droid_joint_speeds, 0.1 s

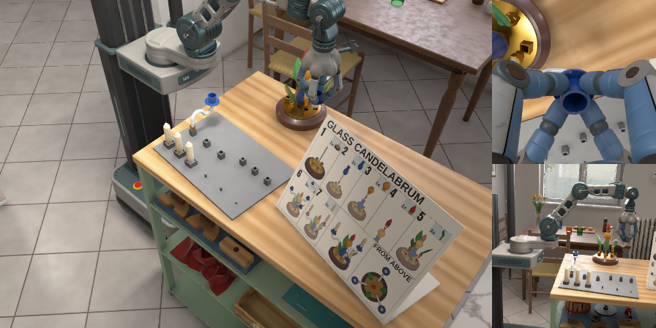R joints -8 4 31 65 -2 83 78, 679 53 185, 0 0 -100, 31 -95 0, 21, tips 0 -20 154, 21 0 155, 0 20 155, -19 0 155. Torso joints 587. Base. Camera 1267 -898 1042, -47 51 -72, 74 67 0

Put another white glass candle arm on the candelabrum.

[-0.02, 0.03, -0.01, 0.08, 0.07, -0.08, 0.10, 0.96, 0.000, 0.000, 0.000, 0.000, 0.000, 0.000, 0.000, 0.000, 0.000, 0.000, 0.000, 0.000, 0.000, 0.000, 0.000, 0.00]
